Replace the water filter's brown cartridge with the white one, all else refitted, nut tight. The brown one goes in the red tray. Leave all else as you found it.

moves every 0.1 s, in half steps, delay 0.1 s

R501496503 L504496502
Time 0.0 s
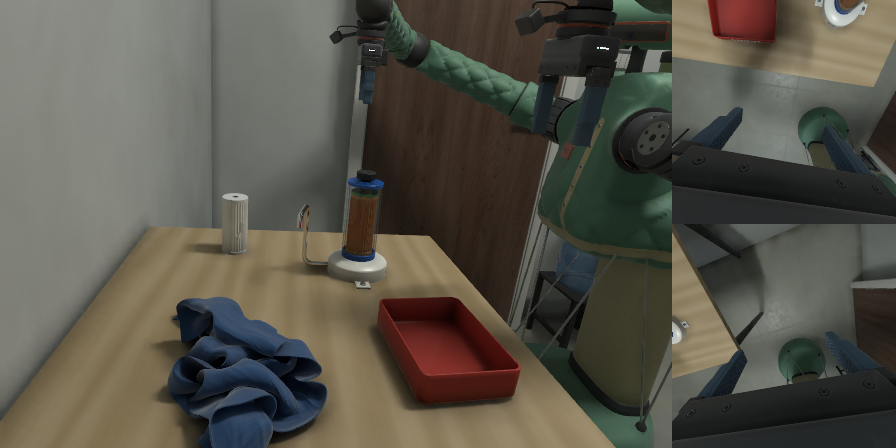C519 R516522540500600500496500600110e560483658 L578520411500600500496500600110e694487367

B502502500
B508507500
R502498501 B515514500
B523521501
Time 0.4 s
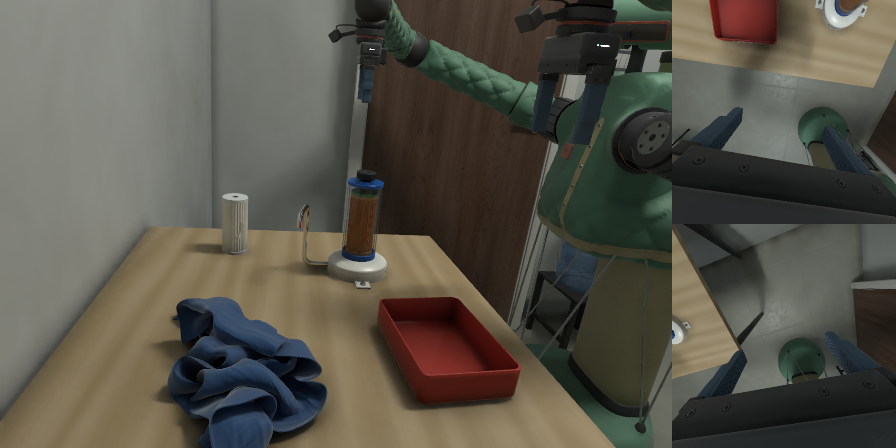C519 R514521538500600500496500600110e557483655 L575520408500600500496500600110e691487364

B528527501
L502498501 B534532501
B537534500
B538534501
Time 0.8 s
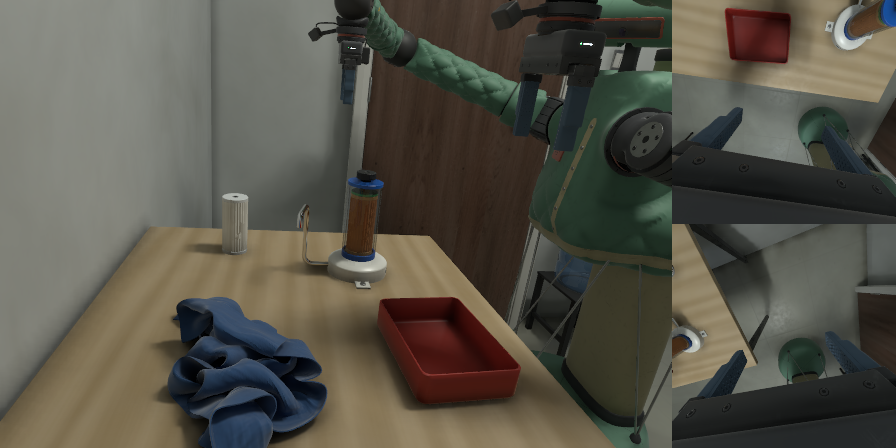C519 R501522524500600500495500600110e544483642 L562521394500600500496500600110e679487351

B537534501
B534532501
B529527501
B524522501
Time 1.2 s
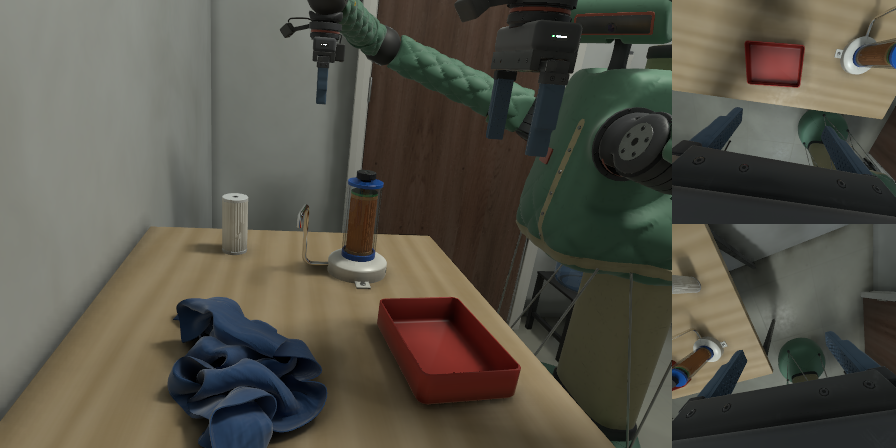C519 R487522510500600500495500600110e531483628 L549521381500600500495500600110e667487338

B516515500
R504496506 B508508500
hold
hold
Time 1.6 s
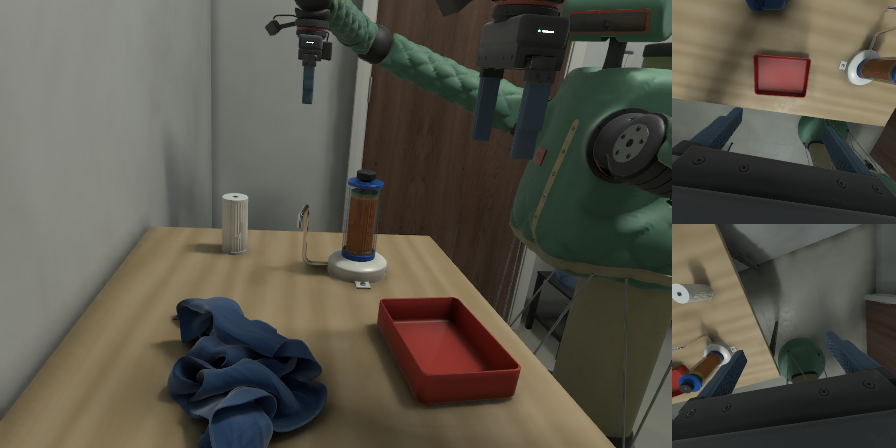C519 R483522506500600500495500600110e527483625 L545521377500600500495500600110e663486334

hold
hold
hold
hold
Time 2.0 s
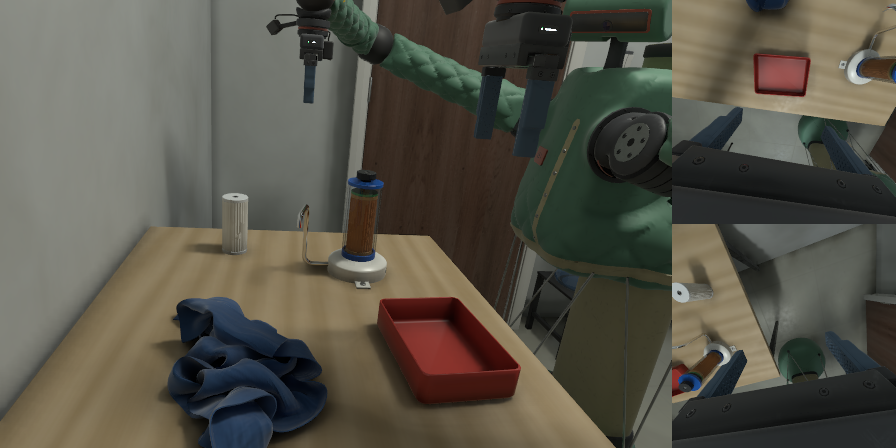C519 R484522506500600500495500600110e527483624 L546521377500600500495500600110e663487334

hold
R507496492499514502470
R513498479499528502500
R521498455500534500500 L502498501
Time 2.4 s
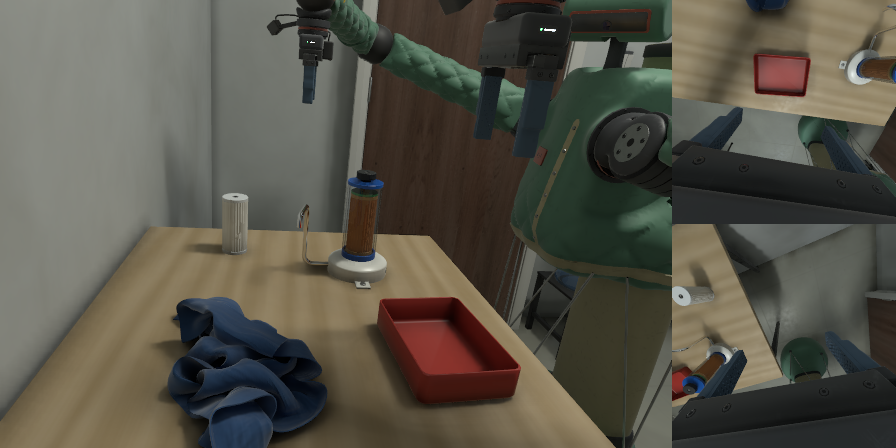C519 R484522505500600500501500600109e527483624 L546520377500600500495500600110e663487334

R529498434498534499500
R538498414500534500500e487482421
R543498401500534500500e488478409
R548496394500534500500e489478400
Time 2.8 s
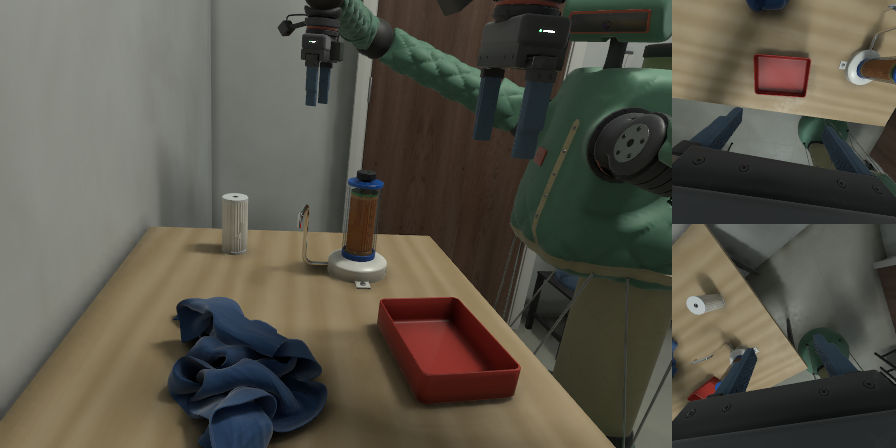C519 R490522490500600500526500597080e525479614 L546521377500600500495500600110e663487334

R547496396499534502500e492482399
R548496394499536502500e493486396
R545498395498534499500e498486395
R546498393498534499500
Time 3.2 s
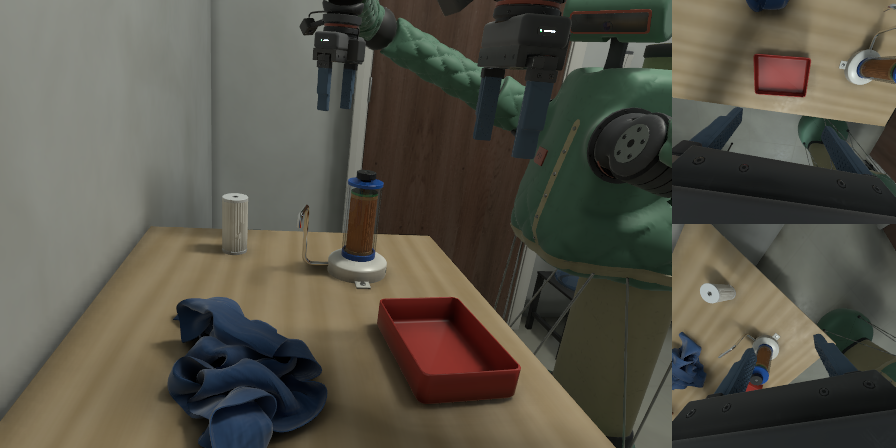C519 R501522465500600500552500586080e524472589 L546521377500600500495500600110e663486334

R545502395500534500500
R546508398499534502500
R545514400497534501500
R539522416497534501500e510502407
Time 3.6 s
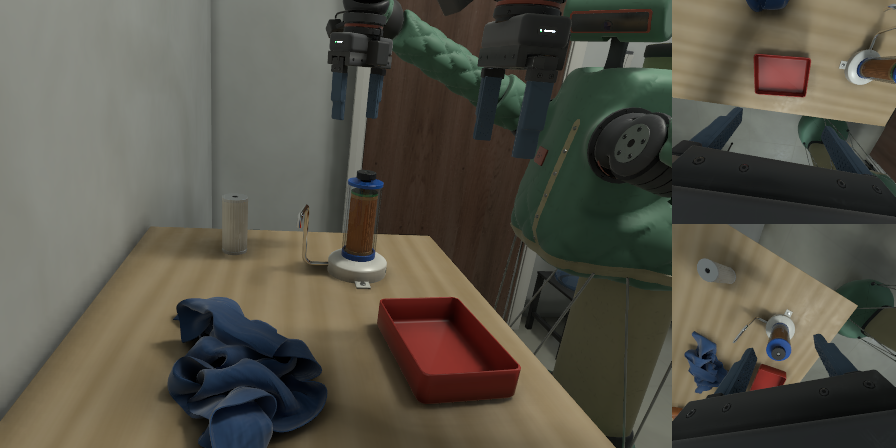C519 R510524443500600500571500570080e526470569 L546521377500600500495500600110e662486334

R530528432498534499500e511504420
R519528458500534500500e508506445
R511524479500534500500
R507518492499534502500
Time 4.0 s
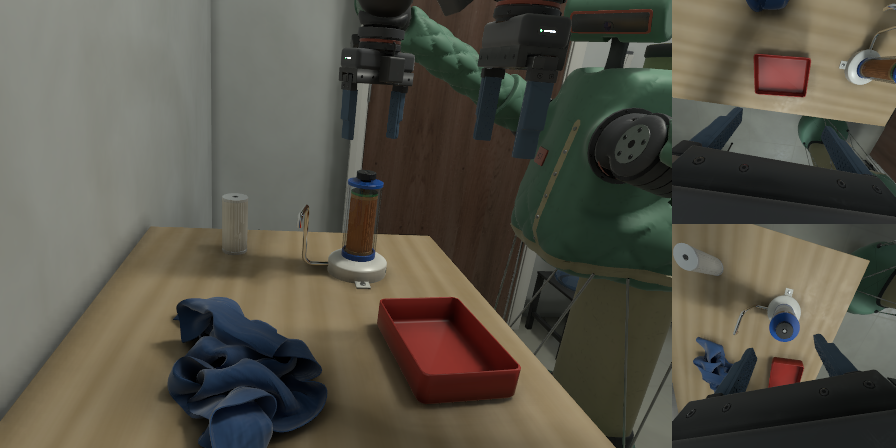C519 R514529433500600501584500554080e528469560 L546521377500600500495500600110e662486334

R505516498499534502500
R504510502498534499500
R502504501498532499500
R501500503500522500500
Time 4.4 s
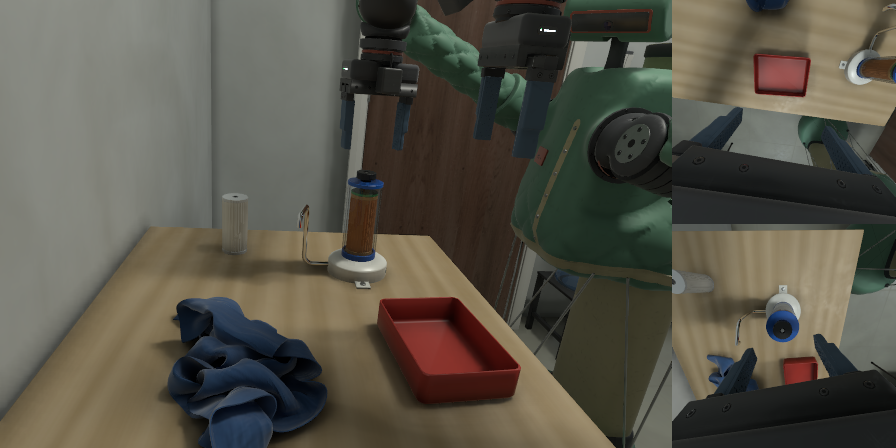C519 R515533432500600500595500531080e529468558 L546521377500600500495500600110e662486334

hold
hold
R501496503
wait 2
R503496503
R503494503
R503494503
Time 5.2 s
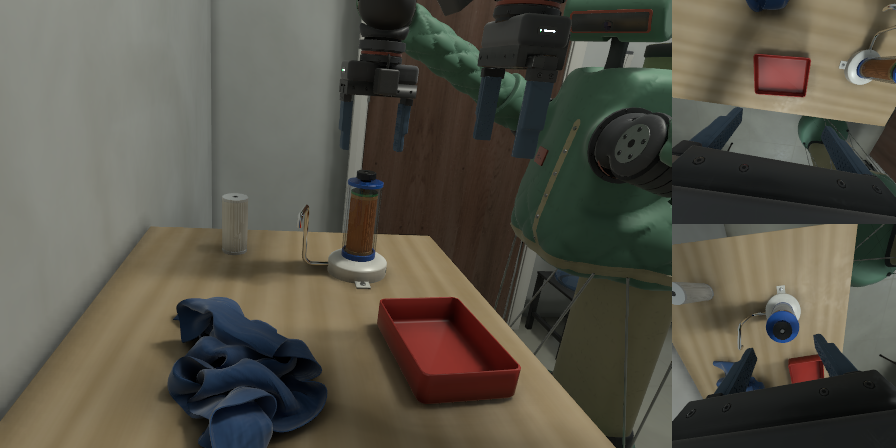C519 R514533432500600500597500525080e529467558 L546521377500600500495500600110e662486334

hold
R503496503
hold
R502500505500508500468
R498508510499522502500
R497520512499534502500
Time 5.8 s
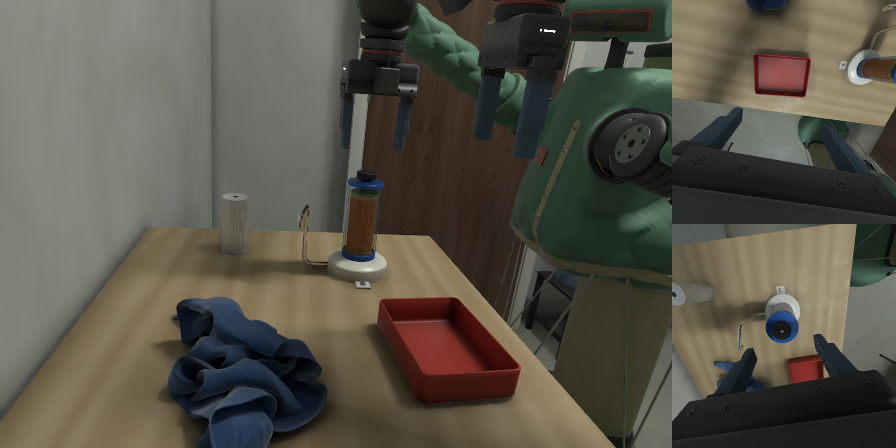C519 R515533432500600500598500522080e529467558 L546521377500600500495500600110e662486334

R499528513500538500500
R501536509500538500500
R500538504498540499500e500506485
R503534503498536499500e501506481
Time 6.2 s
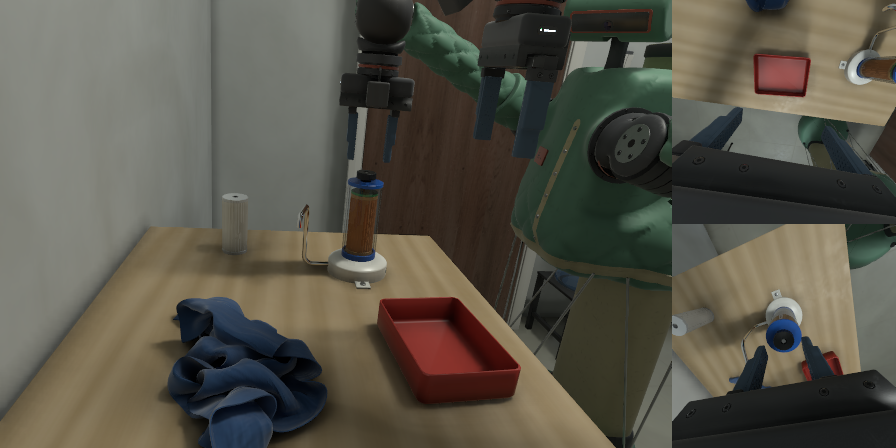C519 R514540434500600500600500495048e530466559 L546521377500600500495500600110e662486334

R503526503500528500500e499508482
R503518503500516500500
R501506503500508500500
hold
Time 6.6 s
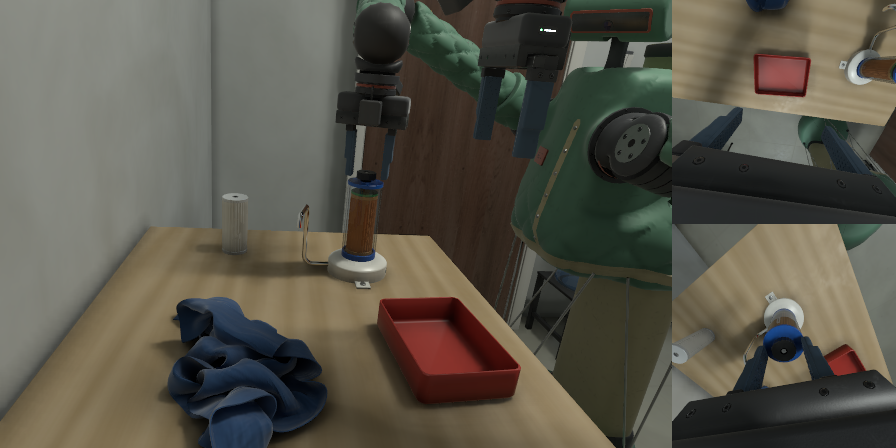C519 R514545434500600500598500478048e530466558 L546520377500600500495500600110e662486334

hold
R504496502499500502460
R504496502499500502460
R502496501500500500460
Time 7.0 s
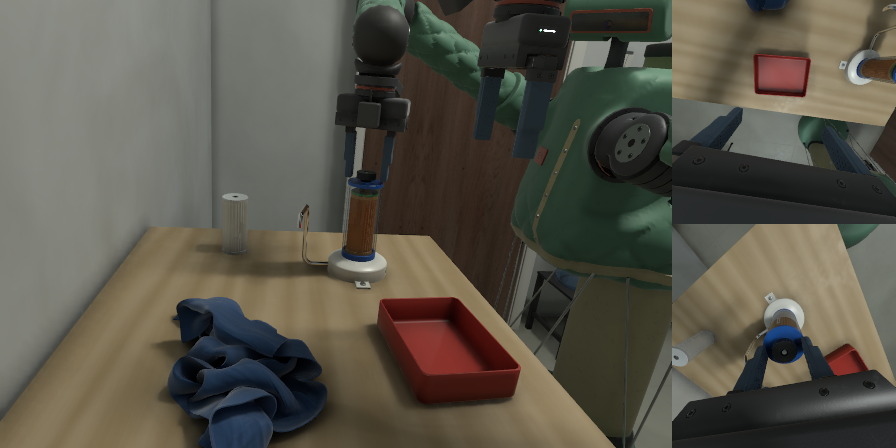C519 R514546434500600500597500476048e530466558 L546521377500600500495500600110e662486334

R501496503500500500460
R502496501500498500490
R502496501500498500490
R502496501500500500490
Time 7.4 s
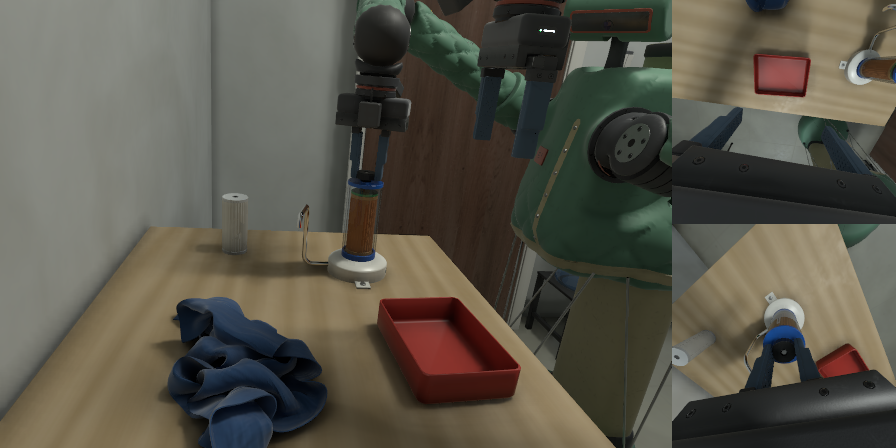C519 R514546434500600500597501477029e530466558 L546521377500600500495500600110e662486334

hold
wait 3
R502496501500458500500
R502496501500414500500
R502496501500392500500
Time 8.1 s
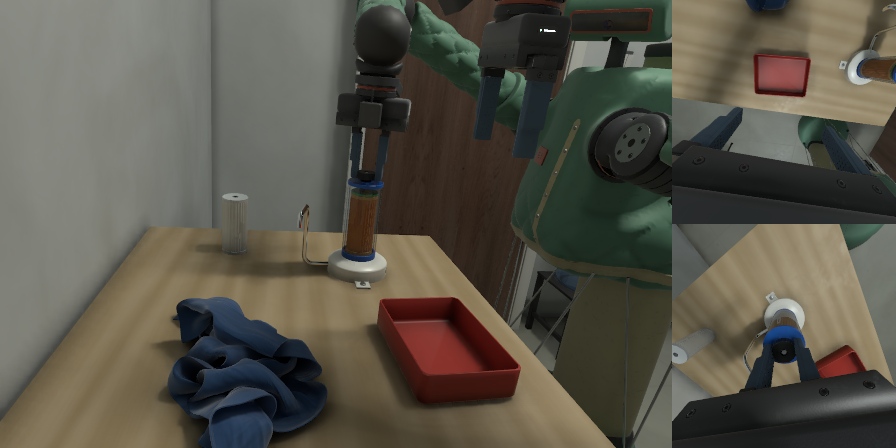C519 R514546434499600500599501487029e529467558 L546521377500600500495500600110e662486334

R504496502500392500500e477554493
R504496502501390498500
R504496502501390498500e481550492
R504496502501388498500 L504496502
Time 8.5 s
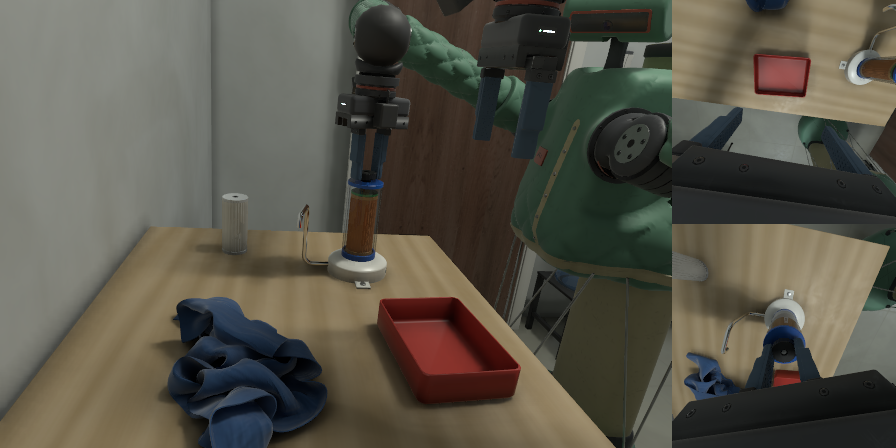C519 R514546434499600500575501566029e524478560 L546521377500600500495500600110e663486334

R504496502501390498500
R504496502501390498500e486546488
R506496502500390500500
R505498504502390501500
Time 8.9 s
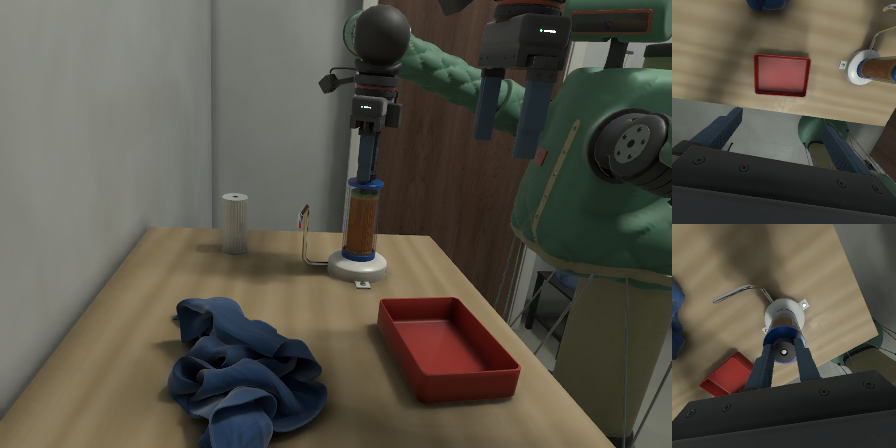C519 R514545434499600499516501599029e521484561 L546521377500600500495500600110e663486334

R505498504502390501500
R505498504502390501500
R505498504502390501500e492534482
R505498504502390501500
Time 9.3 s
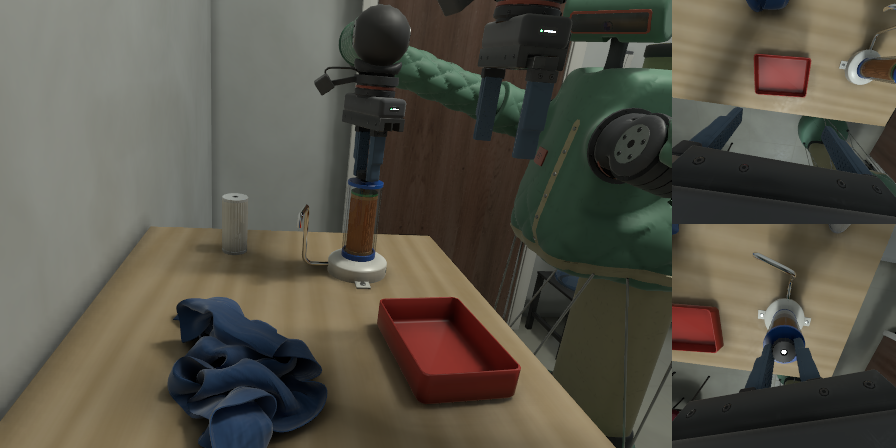C519 R514545434500600499442500582029e519492561 L546521376500600500495500600110e663486334

R505498504502396501500
R504498506502432501500
R504498506502472501500
hold
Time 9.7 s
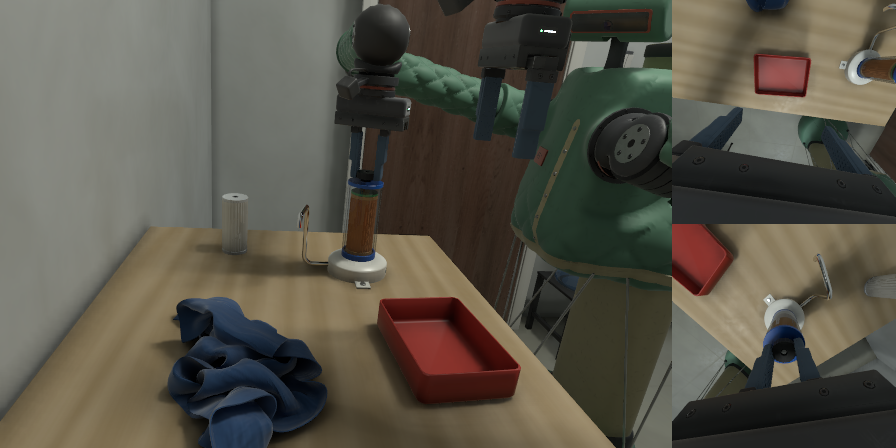C519 R514545434500600499404500529029e518496561 L546521377500600500495500600110e663486334

hold
R504498506502500501512
hold
hold
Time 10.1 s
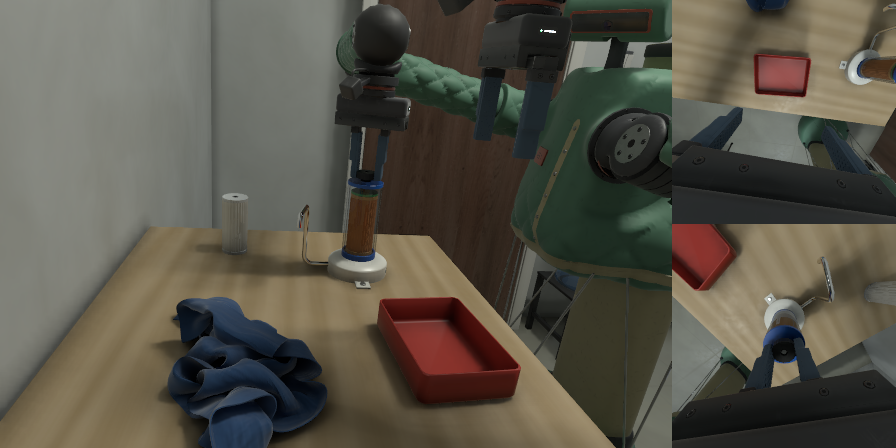C519 R514545434500600500404500527039e518496561 L546521377500600500495500600110e663486334

hold
R500496500500508500500
R500496500500544500500
R502496501500582500500e506482490
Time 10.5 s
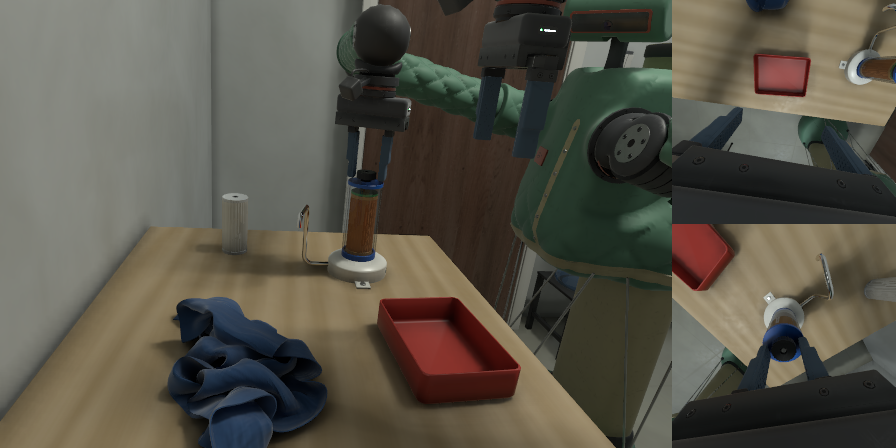C519 R514545434500600500405500531041e518496561 L546521377500600500495500600110e663486334

R503496503500604500500
R503496503500608500500
R501496503500608500500
R501496503500608500500e510476487
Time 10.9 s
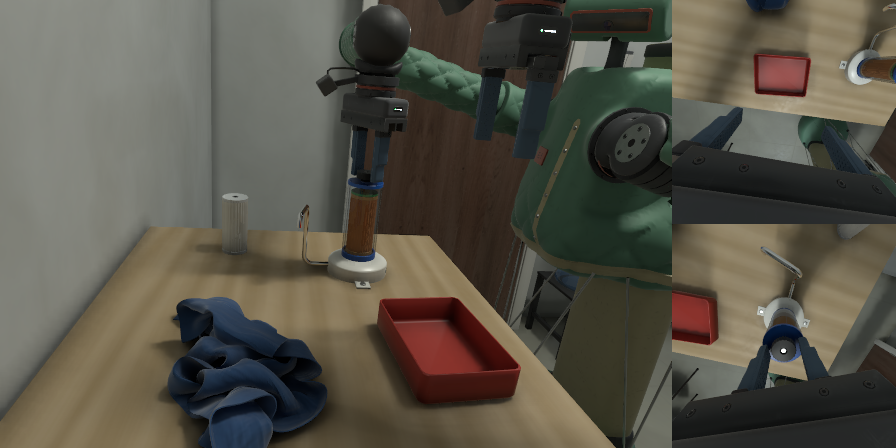C519 R514545434500600500449500586041e519491561 L546521377500600500495500600110e663486334

R501498503500608500500
R504496502499610502500
R504496502500608500500e512474487
R503494503498608499500
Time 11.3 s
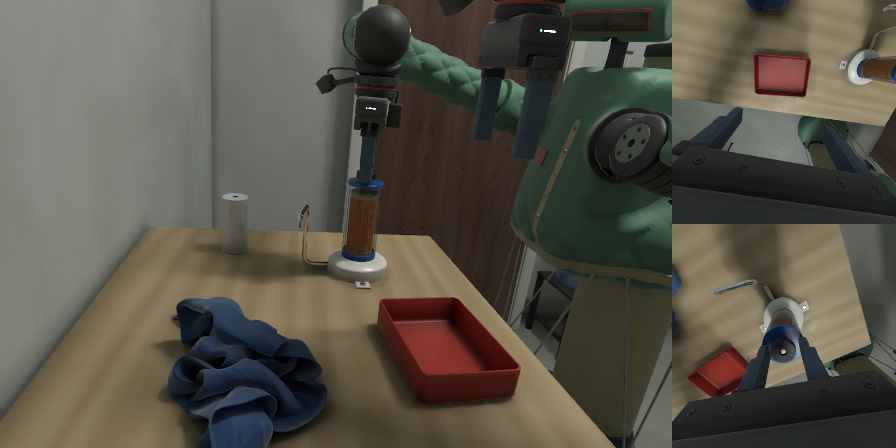C519 R514545434500600500533500594041e522483561 L546521377500600500495500600110e663486334

R501496503498608499500
R501496503500608500500e516470483
R502496501500608500500
R504496502500608500500
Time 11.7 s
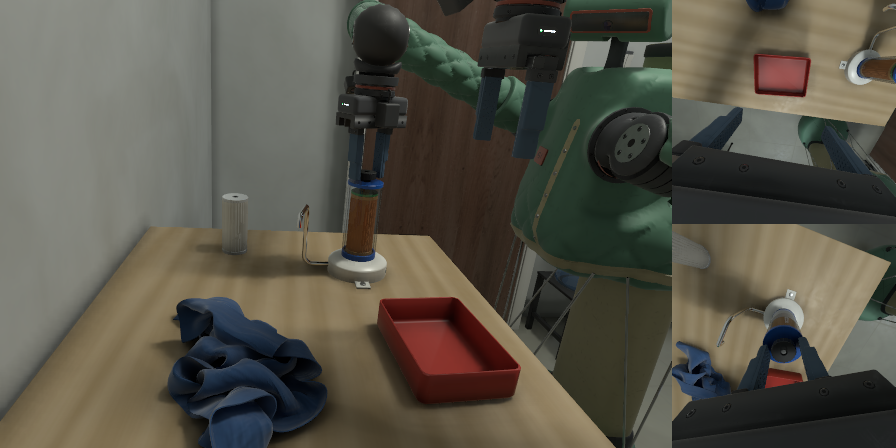C519 R514545434500600500585500553041e524477560 L546521377500600500495500600110e663486334

R504498502500606500500
R501496503500608500500e522464477
R501496503499610502500
R503494503499610502500
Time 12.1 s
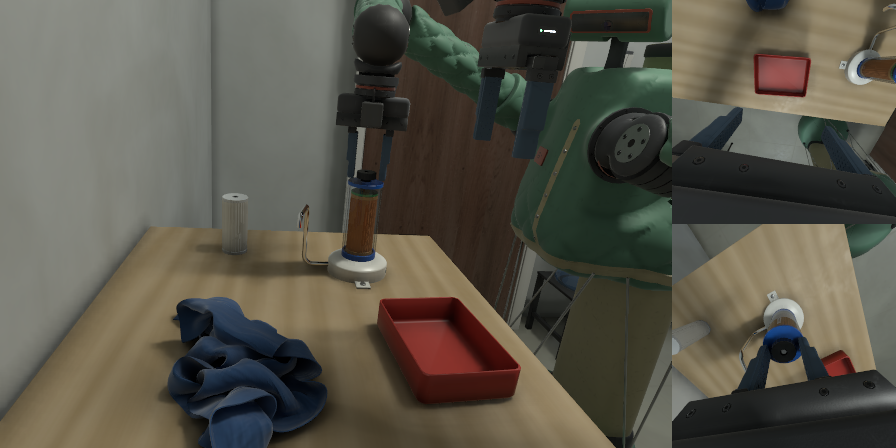C519 R514545434500600500598500479041e529468559 L546521377500600500495500600110e663486334

R503496503500608500500
R501496503500608500500e530462469
R502496501500606500500
R502494501500606500500
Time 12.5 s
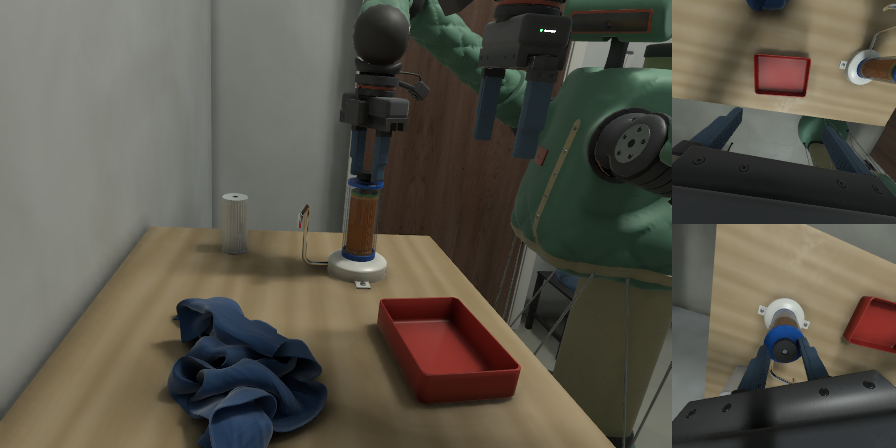C519 R514545434500600500555500417041e535458556 L546521377500600500495500600110e663486334

R501496503500606500500
R501496503500608500500e539462462
R503496503500606500500
R504496502499608502500
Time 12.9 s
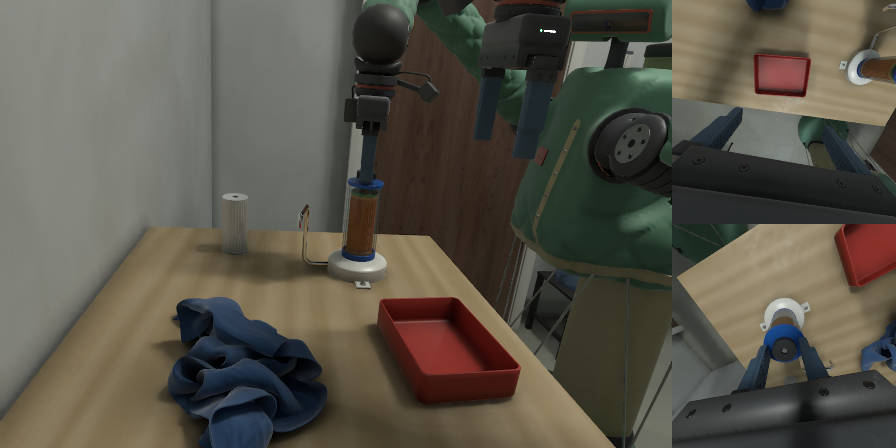C519 R514545434500600500472500404041e546446550 L546521377500600500495500600110e662486334

R501496503499606502500
R501496503500608500500
R501496503500608500500
R504498502500602500500
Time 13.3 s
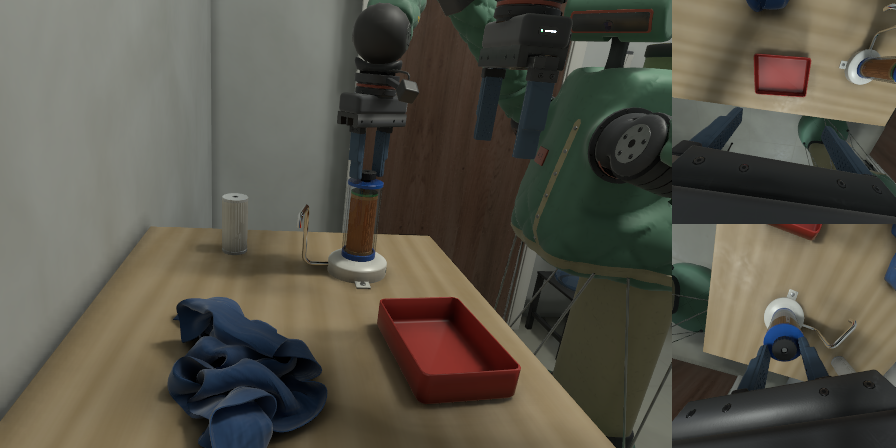C519 R514545434500600500419500442041e554439545 L546521377500600500495500600110e662486334

R504496502500564500500
R501496503500526500500
hold
R500498504498500499460
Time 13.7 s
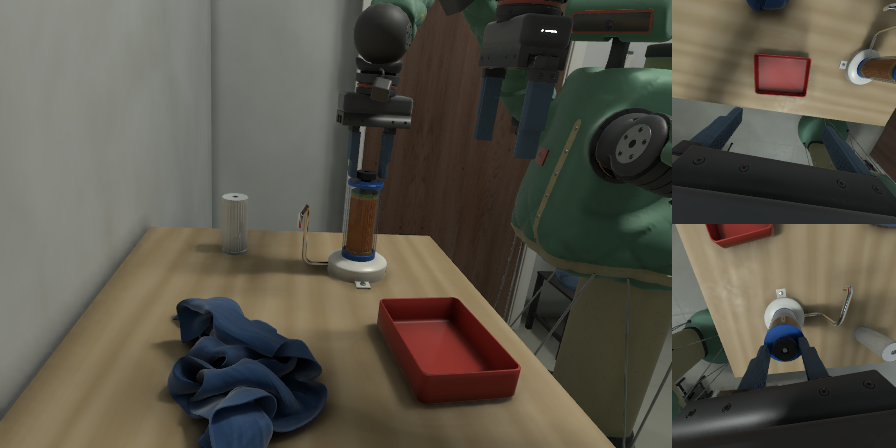C519 R514545434500600500403500477041e561434539 L546521377500600500495500600110e662486334

hold
hold
hold
R504496502500492500500
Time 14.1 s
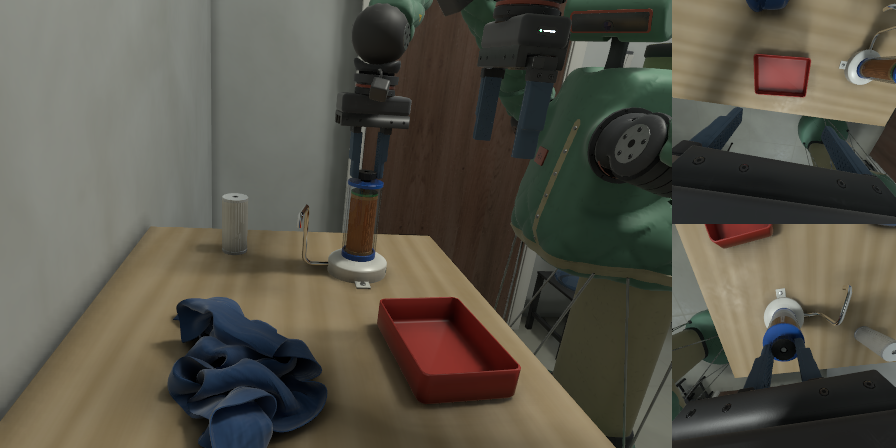C519 R514545434500600500403500477030e561434540 L546521377500600500495500600110e662486334

R504496502500456500500
R504496502499418502500e453540515
R504496502500396500500
R504496502500390500500
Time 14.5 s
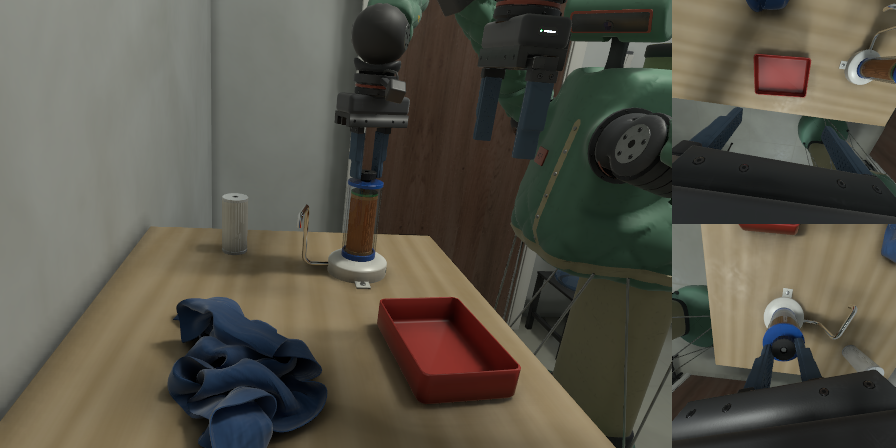C519 R514545434500600500418500443030e557437543 L546521377500600500495500600110e662486334

R506496502500392500500
R506496502500390500500
R506496502498390499500
R506496502499388497500e446564515
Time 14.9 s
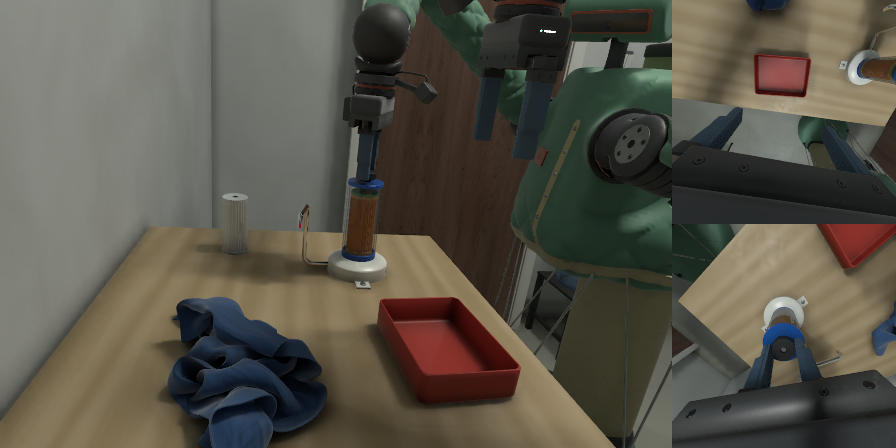C519 R513545434499600500480500402030e546446550 L546521376500600500495500600110e663486334

R507496503501388498500
R507496503500392500500
R507496505501390498500
R507496505501388498500
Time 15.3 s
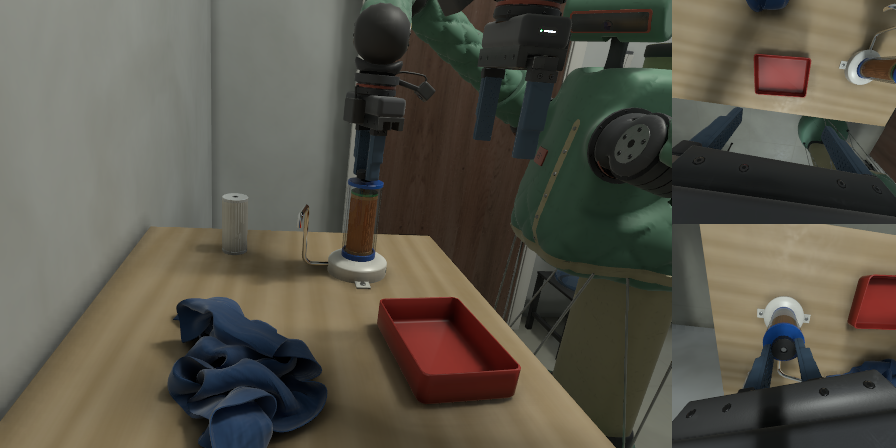C519 R513545434499600500554500416030e537455555 L546521377500600500495500600110e663486334

R506496507501390498500e462562502
R506496507501388498500e468560500
R504496506503390499500e469560496
R504496506503390499500
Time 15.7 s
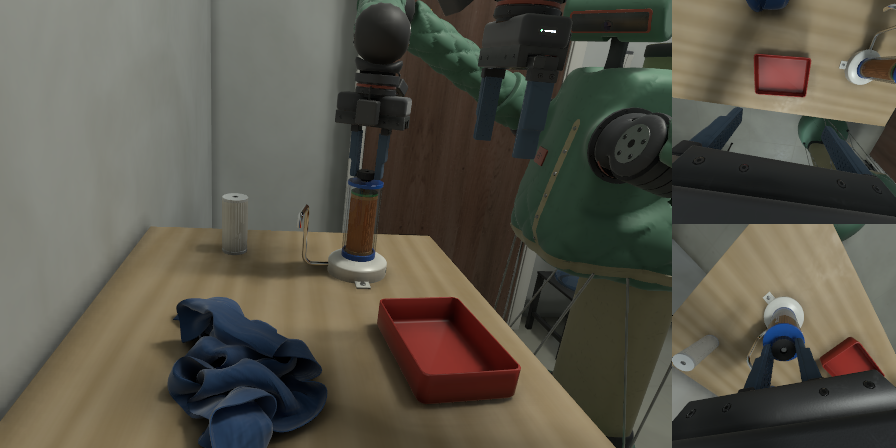C519 R514545434499600499598500478030e530465558 L546521377500600500495500600110e663486334

R502496505500390500500
R503496503500388500500e476554495
R504496502500392500500
R504496502500390500500
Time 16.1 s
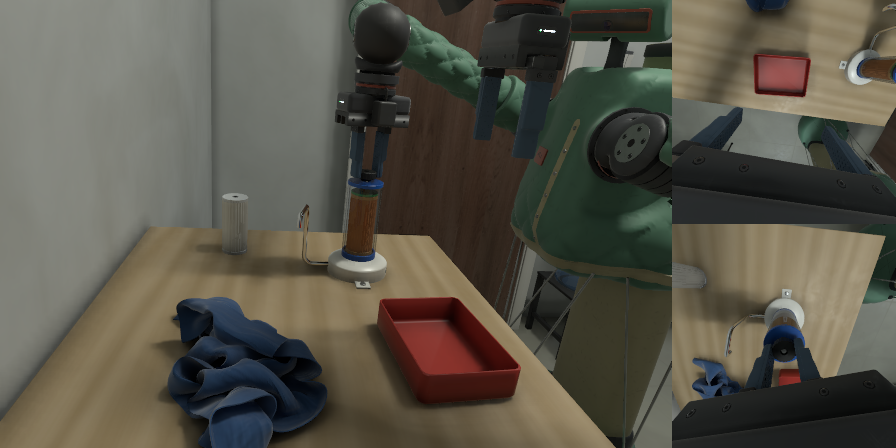C519 R514545434500600500585501552029e525475560 L546521377500600500495500600110e663486334

R506496502502390501500
R505496504502390501500e486546488
R505496504500388500500
R505496504500390500500
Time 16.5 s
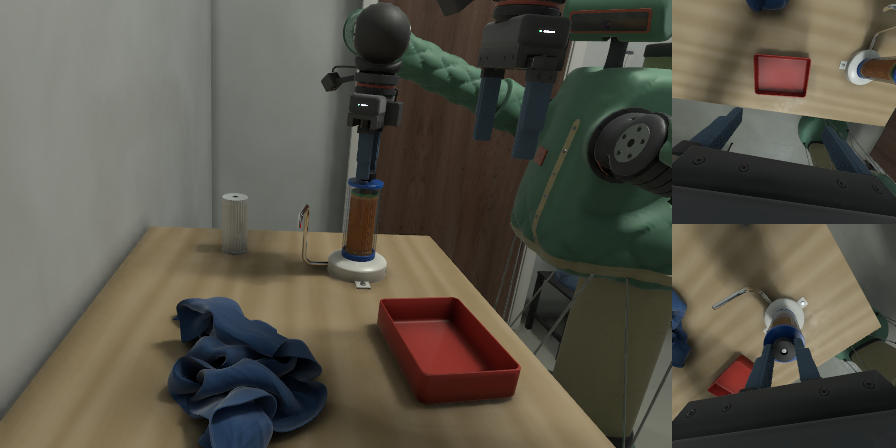C519 R513545434499600500525500597029e522483561 L546521377500600500495500600110e663486334

R505496504500390500500e488542487
R505496504500392500500
R505496504500390500500
R505496504500390500500
